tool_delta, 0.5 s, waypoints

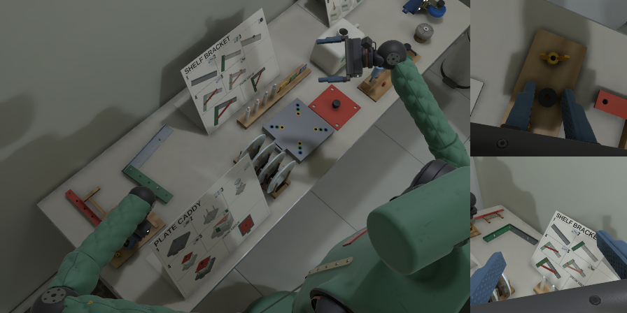R 383 1201 942, -96 29 5, -6 -35 94, 110. L -208 1619 473, -27 88 -39, -82 0 57, 32. Base. Camera 1649, 9 89 44, 100 -10 0

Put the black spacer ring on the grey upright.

R500500500 L497500504499500501469 B500500500
